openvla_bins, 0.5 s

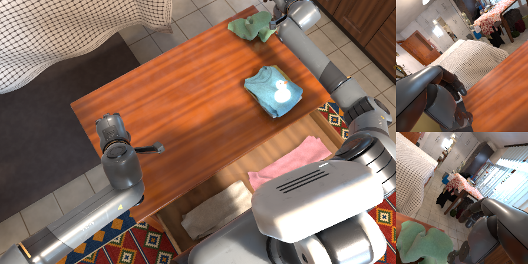R 259 -435 1149, -7 3 100, -25 -97 1, 59, tips 17 9 124, 27 84 125, 6 85 125, -16 85 121. L -211 4 889, -9 17 98, 46 88 -11, 33, tips 17 -22 123, 26 -71 124, 6 -72 124, -15 -72 121. Base. Camera 1834, -1 -36 -93

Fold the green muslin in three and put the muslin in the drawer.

125 126 129 126 128 127 170 128 125 128 128 130 128 128 130 128 128 131 128 128 128 128 128 128 128 87 128 128 128 128 128 128 128 128 128 128 128 128 128 128 128
